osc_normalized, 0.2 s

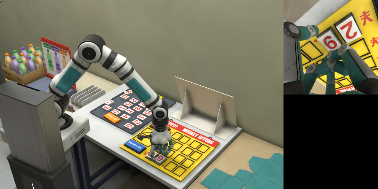R 251 -455 54, -3 -1 -100, 99 -15 -3, 52, tips 0 -49 147, -14 4 118, 15 22 147, -15 21 147, 20 7 91. Base. Camera -870 -1069 1173, 72 45 -52, 51 -86 -4

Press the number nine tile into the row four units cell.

[-0.115, 0.016, -0.041, 0.015, 0.028, 0.001, 0.34, 0.000, 0.000, 0.000, 0.000, 0.000, 0.000, 0.000, 0.000, 0.000, 0.000, 0.000, 0.000, 0.000, 0.000, 0.000, 0.000, 0.000, 0.000]
